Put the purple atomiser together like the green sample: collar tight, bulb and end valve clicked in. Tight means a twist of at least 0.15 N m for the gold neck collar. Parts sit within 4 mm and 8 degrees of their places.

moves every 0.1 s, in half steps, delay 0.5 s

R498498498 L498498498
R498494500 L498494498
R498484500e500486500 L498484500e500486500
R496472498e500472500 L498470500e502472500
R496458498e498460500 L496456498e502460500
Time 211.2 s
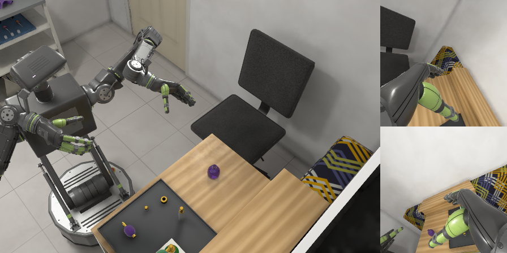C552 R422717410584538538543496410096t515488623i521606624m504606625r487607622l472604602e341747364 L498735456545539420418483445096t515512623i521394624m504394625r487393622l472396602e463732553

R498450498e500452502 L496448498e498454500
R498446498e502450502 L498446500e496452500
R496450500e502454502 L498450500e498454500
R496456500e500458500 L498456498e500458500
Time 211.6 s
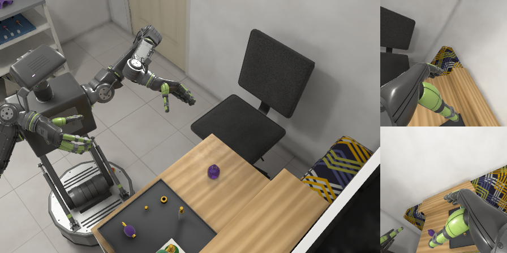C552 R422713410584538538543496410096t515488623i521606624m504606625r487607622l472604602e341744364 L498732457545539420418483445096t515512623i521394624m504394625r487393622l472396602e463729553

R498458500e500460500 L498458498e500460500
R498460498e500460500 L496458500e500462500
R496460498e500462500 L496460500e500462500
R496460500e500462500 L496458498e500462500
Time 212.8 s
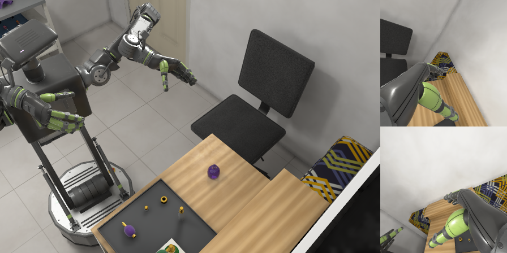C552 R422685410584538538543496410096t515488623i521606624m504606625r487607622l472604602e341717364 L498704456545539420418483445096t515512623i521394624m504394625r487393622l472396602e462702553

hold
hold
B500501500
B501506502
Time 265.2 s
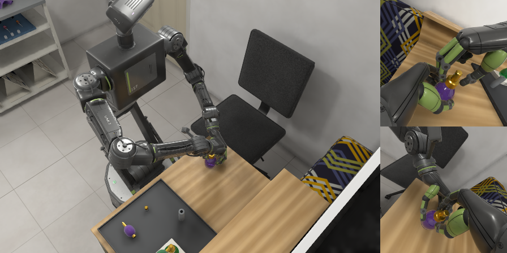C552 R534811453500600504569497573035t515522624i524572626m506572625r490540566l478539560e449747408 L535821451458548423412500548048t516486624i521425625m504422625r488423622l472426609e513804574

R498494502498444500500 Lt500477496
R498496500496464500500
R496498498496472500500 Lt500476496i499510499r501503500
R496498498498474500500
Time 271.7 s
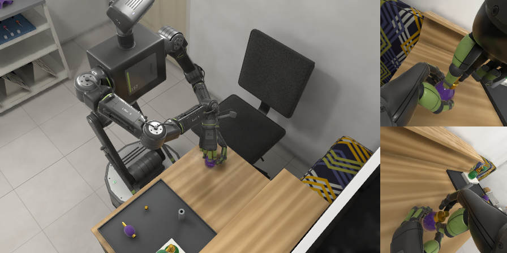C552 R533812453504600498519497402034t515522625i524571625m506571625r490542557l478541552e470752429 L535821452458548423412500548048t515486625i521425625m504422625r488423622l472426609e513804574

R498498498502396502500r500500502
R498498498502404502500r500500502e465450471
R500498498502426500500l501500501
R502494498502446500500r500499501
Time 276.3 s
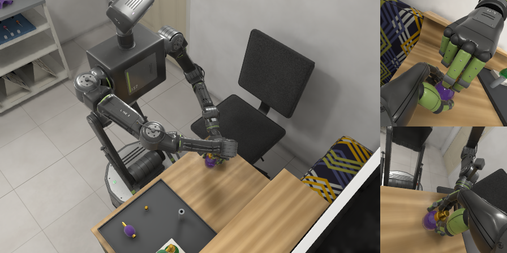C552 R534812453496600502485497599022t514529624i524566625m506566625r491540558l479540553e471752429 L535821452458548423412500548048t515486625i521425625m504422625r488423622l472426609e513804574

R498502498500576498500r500501499e456466462
R498502498500566498500
R498502498500562498500e482470483
R498502498500562498500e487492491 Lt500480497i500508498m500508498r500504499
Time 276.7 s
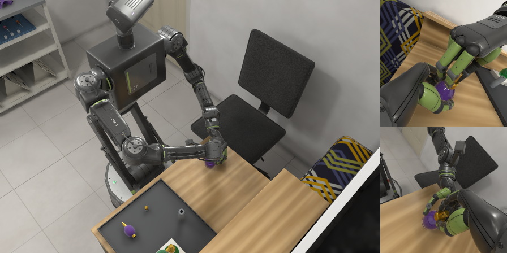C552 R534811453499600504548497588022t515528624i524566625m506565625r490541557l478542551e454753413 L535821451458548423413500548048t515486625i521425625m504422625r488423622l472426609e513804574

R498502498500562500500e490512497
R498502498500564500500
R498502498498570500500 Lt500478496i500509498m501509498
R500502498498582498500
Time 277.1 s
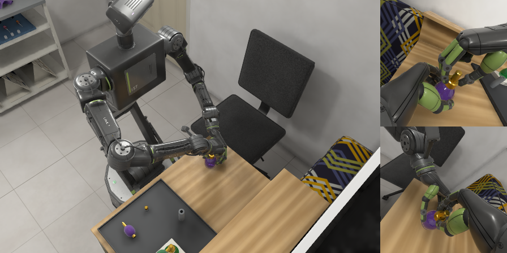C552 R534811453501600505585496552022t515528624i524566625m506565625r490542556l478542551e446745406 L535821451458548423413500548048t515486625i521425625m504422625r488423622l472426609e513804574

R500500498498596498500
R500500498498604498500e552544548
R500500498498608498500
R498500500498610500500e573534574
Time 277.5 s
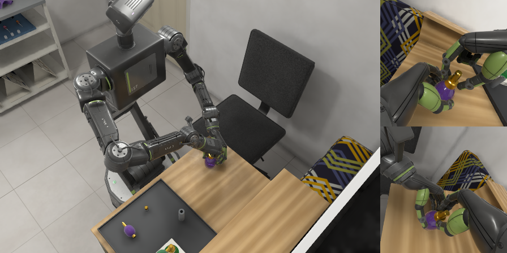C552 R533811453503600505600497507022t515528624i524566625m506565625r490542556l478542551e445749406 L535821451457548423413500548048t515486625i521425625m504422625r487423622l472426609e513804574

R498498500498612500500
R498498500498612500500e572516588
R496500500498610502500e574482582
R496498500498610502500t502509498m501497499r500501500e573454576
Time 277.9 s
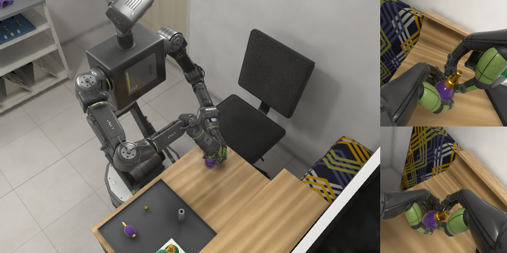C552 R533812453506600502578496437022t515528624i524565625m506565625r490542556l478542551e454759415 L535821451458548423412500548048t516486625i522425625m504422625r487423622l472426609e513804574

R496496500498602500500
R496494500498564500500t502508498
R496494498498524502500
hold
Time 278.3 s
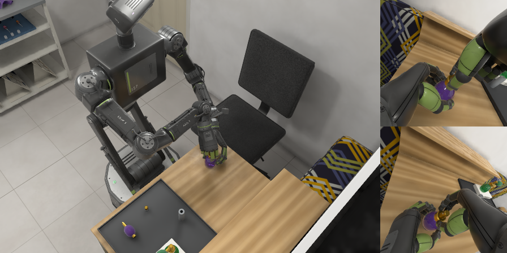C552 R534812453506600498507498400022t514528624i524565625m506565625r490542556l478542551e469761432 L535821451457548423413500548048t516486625i522425625m504422625r487423622l472426609e513804574

hold
R496498500500496500500t502507499i499497500m500497499
R498498500500486500500t500502500i500499500m500499500
R498498498500450500500t500499500i500501500m500501500e487480463
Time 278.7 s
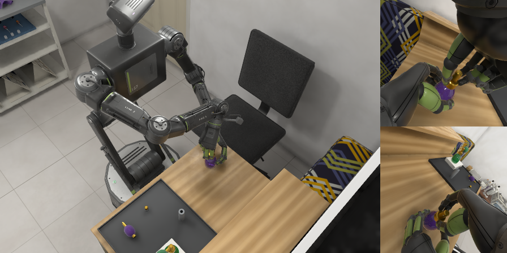C552 R534812453503600495459497409023t514528624i524565625m507566626r490543556l478542551e477754442 L535821452457548423413500548048t516486625i522425625m504422625r487423622l472426609e513804574

R496498496500414502500t500497500i500503500m500503500e468480435
R496500496500396502500t500495500i500505500m500506500e449506424
R496500496500394502500i500505500m500506500r500498503l501498502
R498498498500394500500t500497500m500503500r500497504l501497503
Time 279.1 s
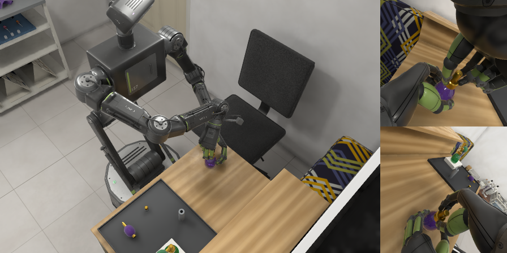C552 R534812453503600495463497407023t515527625i524566626m507566626r490543556l478542551e477754441 L535821452458548423412500548048t516486625i522425625m504422625r487423622l472426609e513804574

R500498498500392500500t500499500r500498506l500498505
R498498500500392502500
R498498498500394502500r500500502l500500503e437460441
R500498498500396500500r500500502
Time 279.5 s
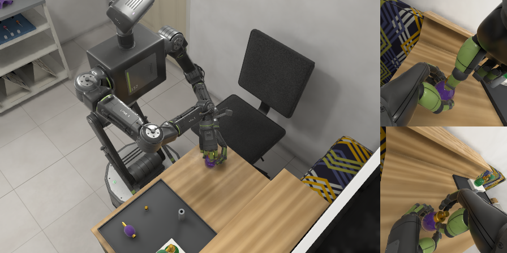C552 R533812453505600498534497406033t515522625i524570625m507571626r490542557l478541552e467752425 L535821452458548423412500548048t516486625i522425625m504422625r487423622l472426609e513804574

R500498498502400502500r500500502l501500502
R500496498502420500500r500500502e480454484
R502494500502442498500r500500502l500500502
R500496500502454500500
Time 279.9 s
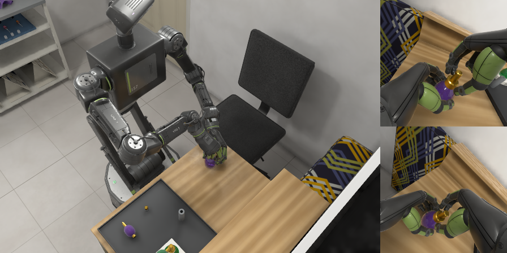C552 R533812453504600501591497459035t515521625i524571625m507572626r490540562l478539557e454745411 L535821452458548423412500548048t516486625i522425625m504422625r487423622l472426609e513804574

R500498500500458500500
R500496500500458500500 Lt499477496i499509499
R500498500500454500500e496532498
R498498502500450500500e490570497
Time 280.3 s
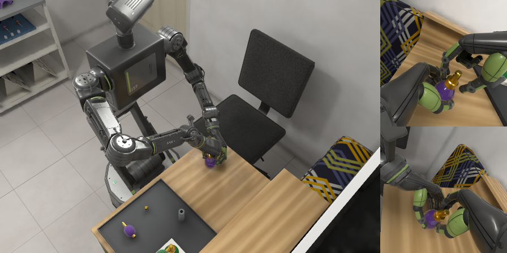C552 R533812453503600504598497519035t515521625i524571625m507572626r490540565l479539559e449735407 L535821451458548423412500548048t516486625i522425625m504422625r487423622l472426609e513803574

R496500502500448502500e494580505
R498498502500448502500e505572516
R498498502500436502500e525572532
R498498502500416500500 Lt499478496
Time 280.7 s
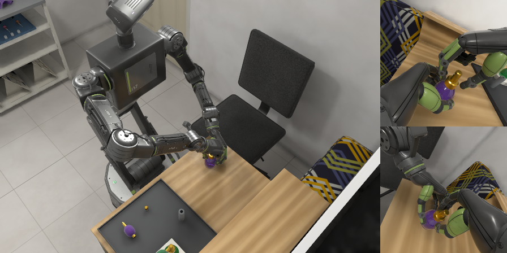C552 R534812453502600504587496549035t515521625i524571625m507572626r490540566l478539560e450734407 L535821451458548423412500548048t516486625i521425625m504422625r487423622l472426609e513804574

R498498502500402500500
R498496504500400500500
R498496504500412502500
R498496502498438500500
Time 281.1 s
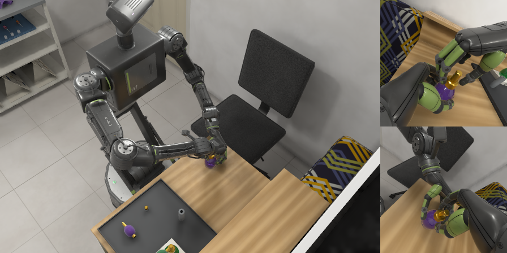C552 R534812453499600504559497580035t515521625i524571625m507572626r490540566l478539560e451751410 L535821451458548423412500548048t515486625i521425625m504422625r487423622l472426609e513804574

R498496500496462500500
R498496496496470500500
R498496498498472500500
R496496500498472500500
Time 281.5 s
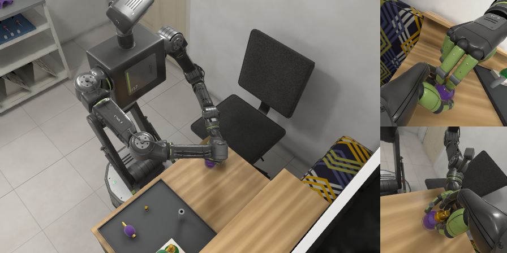C552 R534812453497600504494496600035t515521625i524572625m507572626r490540566l478539560e468753426 L535821451458548423412500548048t515486625i521425625m504422625r487423622l472426609e513804574

R496498500498472500500
R496498500498474500500e544488590
R496494502500482500500e534488583
hold
